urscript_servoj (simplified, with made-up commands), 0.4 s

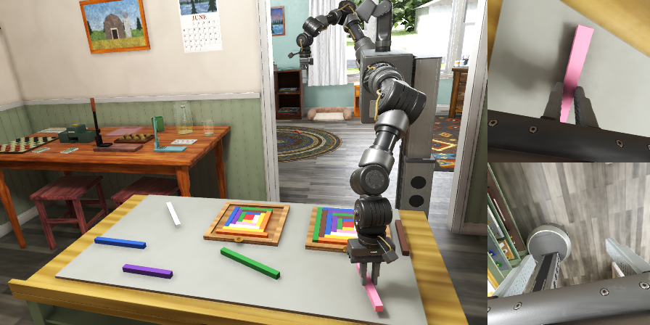R joints -24 139 38 123 -65 38 157, 414 -349 438, 0 0 -100, 0 -100 0, 110. L joints 50 96 -113 63 -31 27 -4, 125 824 58, 0 0 -100, 97 24 0, 18. Torso joints 780. Base. Camera 195 1639 711, 28 -89 -35, -96 -27 -8
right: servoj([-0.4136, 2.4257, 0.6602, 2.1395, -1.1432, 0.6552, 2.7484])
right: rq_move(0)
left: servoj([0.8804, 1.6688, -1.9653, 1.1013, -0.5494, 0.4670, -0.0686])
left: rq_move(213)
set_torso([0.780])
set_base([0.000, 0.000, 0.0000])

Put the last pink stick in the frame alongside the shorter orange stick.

right: servoj([-0.4137, 2.4252, 0.6597, 2.1390, -1.1433, 0.6552, 2.7474])
left: servoj([0.9137, 1.7129, -1.7964, 1.2779, -0.7276, 0.3040, -0.0910])
left: rq_move(229)
set_base([0.000, 0.000, -0.0003])
